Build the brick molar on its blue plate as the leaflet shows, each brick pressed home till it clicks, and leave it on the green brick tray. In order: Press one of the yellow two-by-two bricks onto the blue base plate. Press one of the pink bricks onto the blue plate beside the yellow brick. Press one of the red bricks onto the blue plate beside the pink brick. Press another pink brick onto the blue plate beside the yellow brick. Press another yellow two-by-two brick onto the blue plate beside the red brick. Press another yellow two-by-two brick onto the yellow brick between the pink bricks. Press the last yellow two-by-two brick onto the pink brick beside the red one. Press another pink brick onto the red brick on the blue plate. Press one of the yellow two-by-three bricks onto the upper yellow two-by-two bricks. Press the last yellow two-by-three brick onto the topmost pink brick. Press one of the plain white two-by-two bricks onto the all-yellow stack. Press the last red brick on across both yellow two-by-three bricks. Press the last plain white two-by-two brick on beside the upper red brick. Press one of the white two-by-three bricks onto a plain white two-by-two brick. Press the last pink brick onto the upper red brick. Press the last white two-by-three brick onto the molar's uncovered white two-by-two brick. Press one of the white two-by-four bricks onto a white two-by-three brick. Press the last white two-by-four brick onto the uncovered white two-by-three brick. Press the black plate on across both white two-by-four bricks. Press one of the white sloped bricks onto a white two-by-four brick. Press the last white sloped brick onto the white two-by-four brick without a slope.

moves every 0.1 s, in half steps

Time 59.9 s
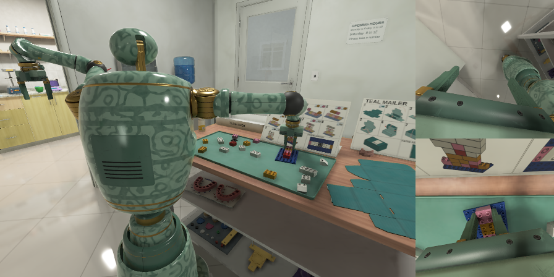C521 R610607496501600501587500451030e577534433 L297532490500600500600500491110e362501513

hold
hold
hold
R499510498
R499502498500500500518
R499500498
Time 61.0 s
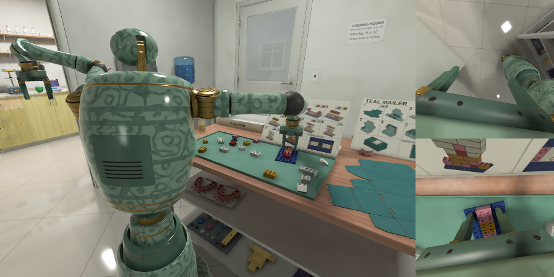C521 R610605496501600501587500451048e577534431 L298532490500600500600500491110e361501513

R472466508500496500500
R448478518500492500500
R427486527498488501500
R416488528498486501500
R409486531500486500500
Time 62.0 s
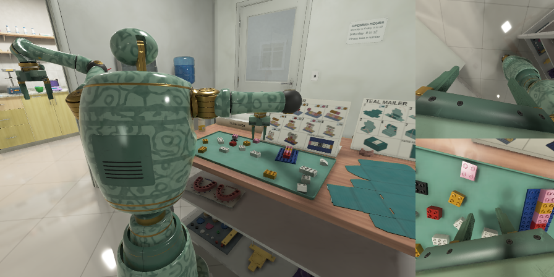C521 R567596510501600501596499471048e577532438 L298532490500600500600500491110e361501513

R403496534501486502500e496488554
R403500534499484503500e491484562
R405500533501486502500
R402502532500486500500
R402504532500486500500
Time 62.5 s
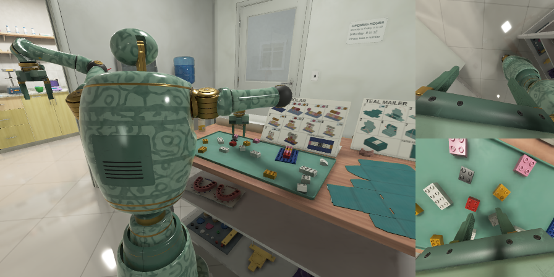C521 R541596520501600501599499485048e574530456 L298532490500600500600500491110e361501513

R405508533501486502500
R405510533501486502500
R404510531501486502500
R404514531499486503500
R407514532501486502500e448502575
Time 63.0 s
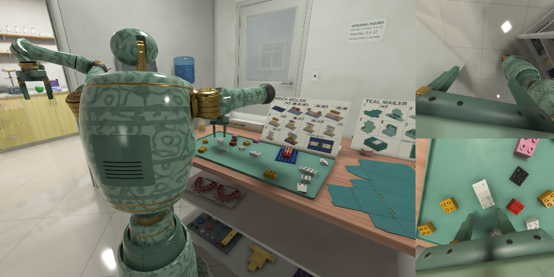C521 R514599529501600501600499498048e564530478 L297532490500600500600500491110e361501513

R415514529500486500500
R424514526500486500500
R443512519501486502500
R461508513501488502500
R481504507
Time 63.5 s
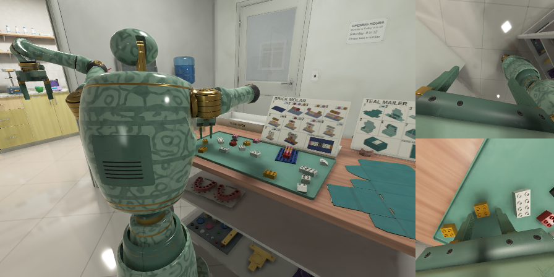C521 R495603535501600500599499511048e551532492 L297532490500600500600500491110e361501513

hold
hold
hold
R501512497
R501524497
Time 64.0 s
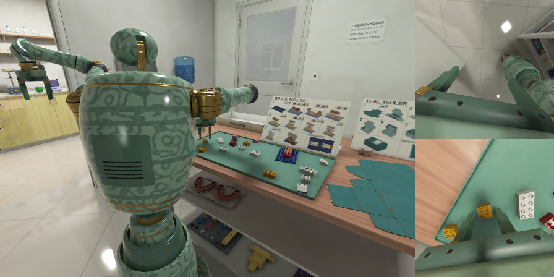C521 R494604536500600501599500512048e551533493 L297532490500600500600500491110e361501513

R502524499502498499500
R500516500
R499508498500500500500
hold
hold
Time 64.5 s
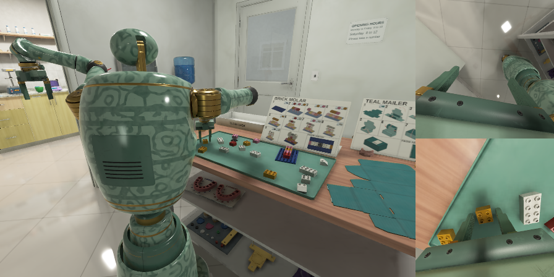C521 R495608536501600501599499512048e550535493 L297532490500600500600500491110e361501513

R500498500500500500460
R500498500500500500460
R501500497500500500467
R501500497
R500496500
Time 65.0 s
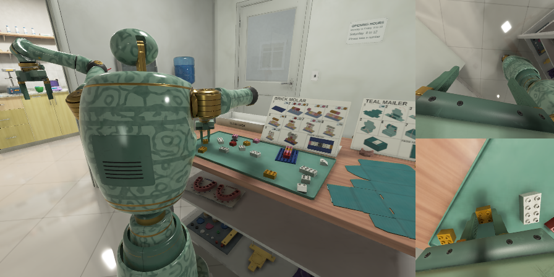C521 R495608535501600501599499512030e551535493 L297532490500600500600500491110e361501513

R500478500
R502460496
R519458486500504500500
R541468472500508500500
R559478459500512500500
